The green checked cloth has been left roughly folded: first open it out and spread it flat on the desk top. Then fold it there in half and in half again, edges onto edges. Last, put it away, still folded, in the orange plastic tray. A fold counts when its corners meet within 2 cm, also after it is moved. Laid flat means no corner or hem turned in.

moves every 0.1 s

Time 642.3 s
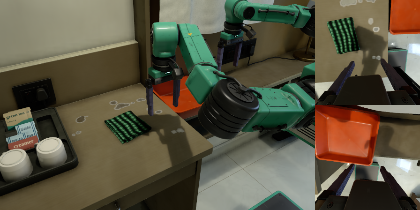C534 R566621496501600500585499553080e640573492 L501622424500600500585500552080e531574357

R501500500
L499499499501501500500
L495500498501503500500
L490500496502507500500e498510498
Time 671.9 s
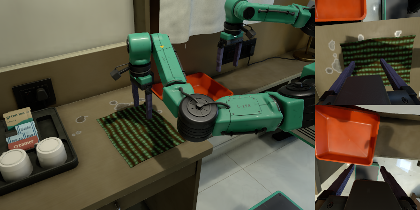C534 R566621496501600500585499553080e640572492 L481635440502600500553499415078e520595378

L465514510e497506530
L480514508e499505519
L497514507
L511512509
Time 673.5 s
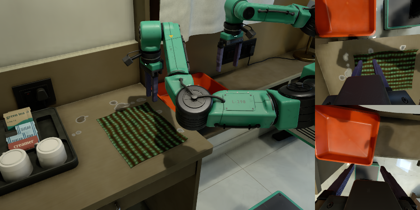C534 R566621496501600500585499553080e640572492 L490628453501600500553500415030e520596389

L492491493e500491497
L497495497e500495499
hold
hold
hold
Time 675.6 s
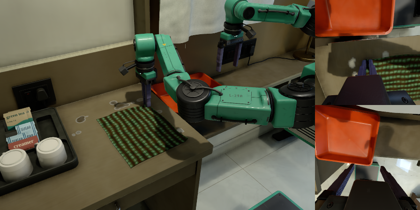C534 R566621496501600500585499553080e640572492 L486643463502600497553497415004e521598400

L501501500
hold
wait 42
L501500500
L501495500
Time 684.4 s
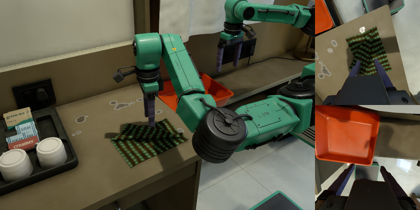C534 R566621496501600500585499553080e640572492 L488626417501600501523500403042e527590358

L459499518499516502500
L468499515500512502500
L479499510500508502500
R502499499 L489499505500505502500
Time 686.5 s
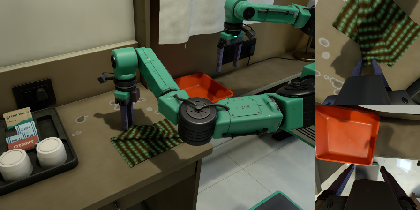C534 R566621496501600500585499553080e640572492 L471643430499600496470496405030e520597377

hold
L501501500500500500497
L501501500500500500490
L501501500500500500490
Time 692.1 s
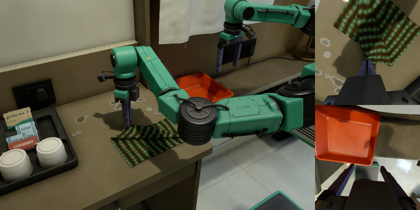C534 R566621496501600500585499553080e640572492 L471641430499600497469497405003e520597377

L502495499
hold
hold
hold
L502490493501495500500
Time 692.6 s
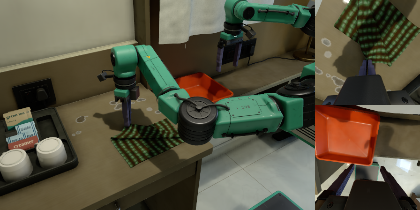C534 R566621496501600500585499553080e640572492 L471641430499600497469497405003e520596377

L503481485502491499500
L504476478502487499500
L505477475502485500500
L505482474501484500500
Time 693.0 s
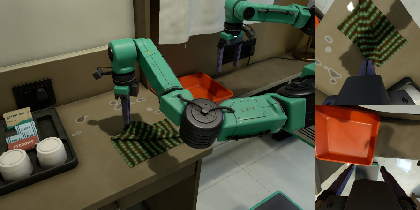C534 R566621496501600500585499553080e640572492 L472632422499600500487500401003e522594370

L505488473500483499500
L505493473500483499500
L505496473500483500500
L505500473500483500500
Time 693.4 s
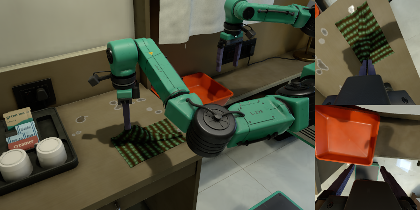C534 R566621496501600500585499553080e640572492 L474629410500600501513501401003e526591360

L505504474500484500500
L504509475499484500500
L504512475500484500500e511498482
L504517477500486499500
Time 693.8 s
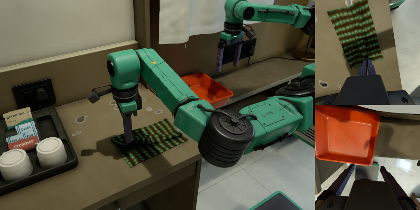C534 R566621496501600500585499553080e640572492 L476633399500600500537500407003e531588351

L503520480500488500500
L503519483500490500500
L503515487500492500533
L503508493
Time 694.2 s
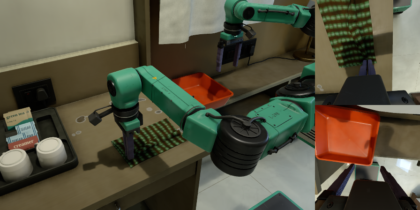C534 R566621496501600500585499553080e640572492 L476641392500600500552500414003e536587346

hold
L501499499500499500500
hold
L501499500
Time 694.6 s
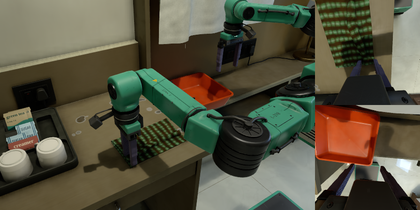C534 R566621496501600500585499553080e640572492 L477642391500600500553500415036e536587345

hold
hold
L506498492
L510495485
L509483488500498500500
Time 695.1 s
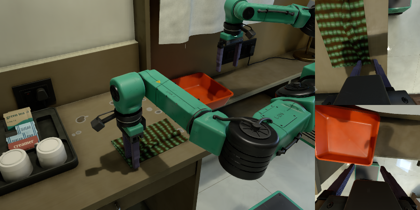C534 R566621496501600500585499553080e640572492 L479640387500600500553500415036e539586343

L506473496500494500506
L504476504500484500500
L503483509500474500512
L504487511500469499500
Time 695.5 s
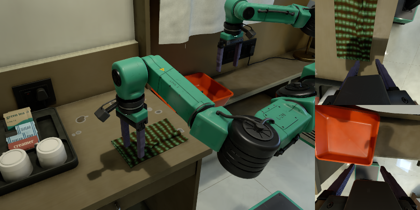C534 R566621496501600500585499553080e640572492 L480631389500600500575501434048e538585343

L504489511500468499506
L504490512500469500500
L504492513500469500507
L504494514500469500500
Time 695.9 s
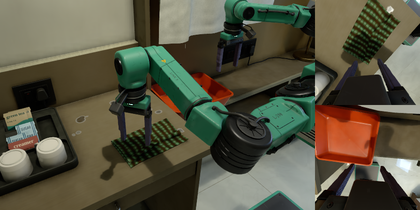C534 R566621496501600500585499553080e640572492 L481627395500600500597500476061e536586346

L504495513500469500507
L503495513501469501500
L503496513501468501507
L503496513500469500500
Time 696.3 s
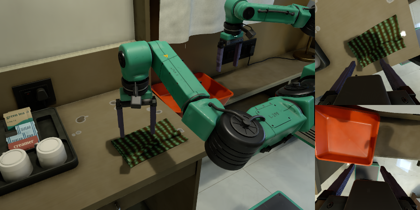C534 R566621496501600500585499553080e640572492 L482626401499600500597501524075e534586348

L503496513500472500503
L503496510501478500500
L502497506501484500500
L502498503500491500500
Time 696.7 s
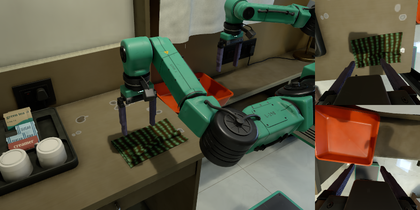C534 R566621496501600500585499553080e640572492 L483625405499600501586501552078e531587351

hold
hold
hold
L495509508
L489520517
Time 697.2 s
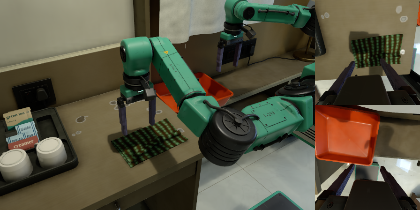C534 R566621496501600500585499553080e640572492 L482626406499600500585501552078e530587352

L486527521500500499500
L488528519
L495525508
L503519496
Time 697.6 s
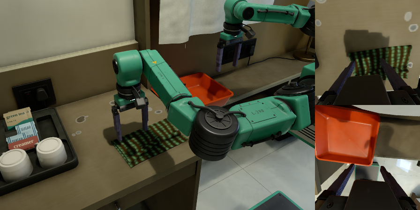C534 R566621496501600500585499553080e640572492 L477639413501600500585500552078e527591358

L511511484
L516503476e515491476
L518500472
L518499471
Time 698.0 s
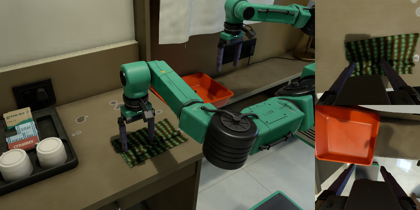C534 R566621496501600500585499553080e640572492 L483642404500600500585500552078e533587349

L519499470
L519499471
L518497472
L517494475
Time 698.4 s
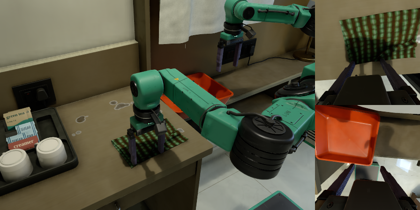C534 R566621496501600500585499553080e640572492 L490642392499600500585500552078e544582339

L514484491
L510477510
L508480531e481507513
L507488546e470511523
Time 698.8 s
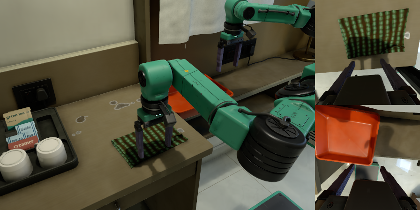C534 R566621496501600500585499553080e640573492 L495634395500600500585500552078e544582339

L507493552
L506497552
L505505549
L504513543
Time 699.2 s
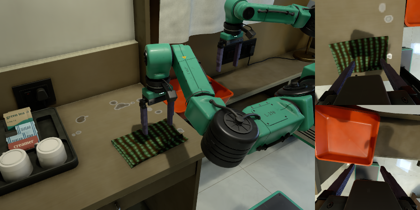C534 R566621496501600500585499553080e640573492 L497634417500600500585500552078e530588352

L505516526
L506516507
L510513490
L513508480
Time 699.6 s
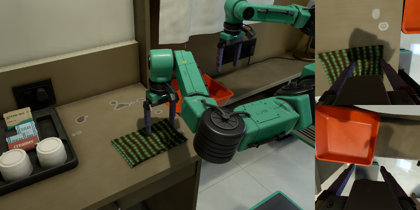C534 R566621496501600500585499553080e640572492 L499641423500600500585500552078e529589354

L516503474
L518500472
L519499471e523489477
L518498471e525492477
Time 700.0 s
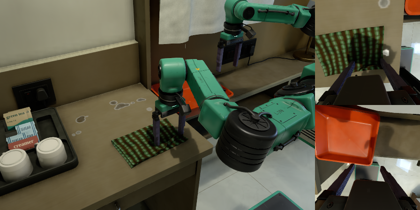C534 R566621496501600500585499553080e640572492 L507642411499600500585500552078e539582343

L518497472
L516493475500500500490
L508481491
L499470509499500499466
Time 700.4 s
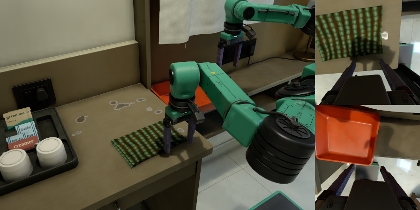C534 R566621496501600500585499553080e640572492 L512638402499600501585500552068e549580336

L491470527
L487476537500500500490
L488482533
L493487523
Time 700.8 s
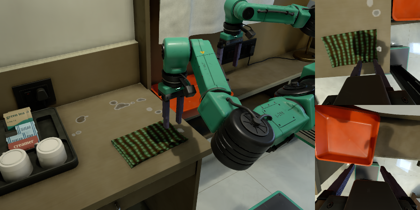C534 R566621496501600500585499553080e640572492 L507627415500600500585500552034e535584347

L497492512
L499496504
L500498501
hold
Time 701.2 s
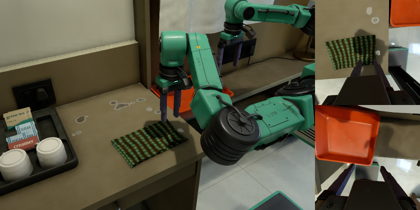C534 R566621496501600500585499553080e640572492 L506625418499600500585500552034e532586351

hold
hold
L504509505499499502500
L507519510498498503500
L507524514497497504500
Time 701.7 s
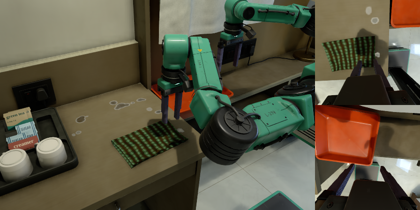C534 R566621496501600500585499553080e640572492 L507630420497600499584503554034e531586352

L507526514497497504500
L506522510498498503500
L504517505
L502514501500500501500
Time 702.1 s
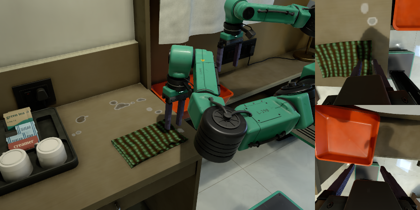C534 R566621496501600500585499553080e640572492 L509640425493600495582508556034e529588355

L501512499
L501507499
L501501500500500500490
L500500499
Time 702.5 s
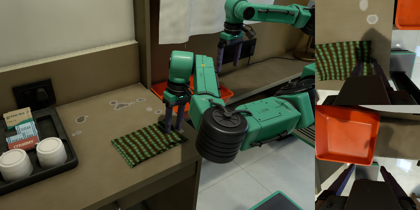C534 R566621496501600500585499553080e640572492 L509643425493600495582509556034e529588355

L498500498500500500479
L496500497
L497500497
L498500497
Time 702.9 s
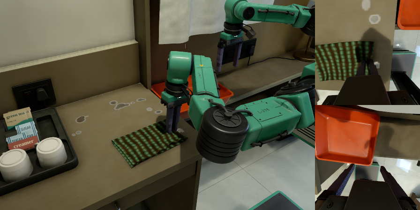C534 R566621496501600500585499553080e640572492 L508643424493600495582508556013e529588354

L499500498
hold
L500500499
L500500499500500500494
L500500499500500500494
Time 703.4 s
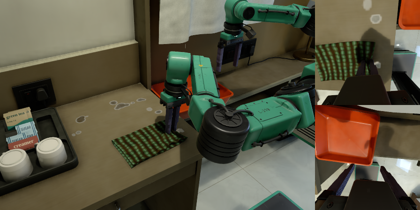C534 R566621496501600500585499553080e640572492 L507643424493600495582508556013e529588354

L500500499500500500494
L501500499
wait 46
L501499499
L501494499
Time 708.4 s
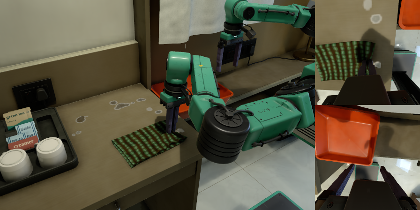C534 R566621496501600500585499553080e640572492 L507643424493600495582508556006e529588354

L501489500
L501490500
hold
L501498500
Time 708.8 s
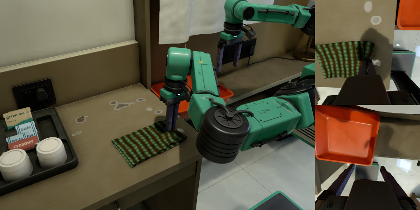C534 R566621496501600500585499553080e640572492 L507640423493600495582508556006e529588354

L501498500
hold
hold
hold
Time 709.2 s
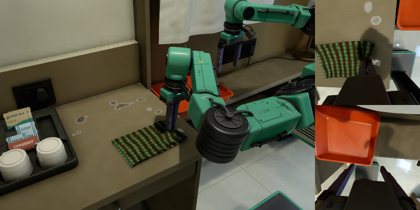C534 R566621496501600500585499553080e640572492 L507640424493600495582508556006e529588354

L495487495502500498500
L487475490503500497500
L478468484503500497500
L472466480503500498500
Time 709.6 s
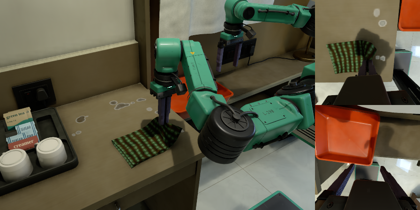C534 R566621496501600500585499553080e640572492 L499629418497600499583503556006e531586352

L466474476502500500500
L461487473501500502500
L461503472500500500500
L464517474499500497500
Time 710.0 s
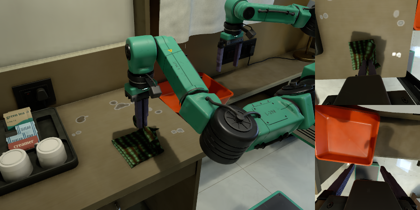C534 R566621496501600500585500553080e640572492 L483626407499600501583500556006e531585351

L470526479
L477530484
L484526488
L489521491499500501534
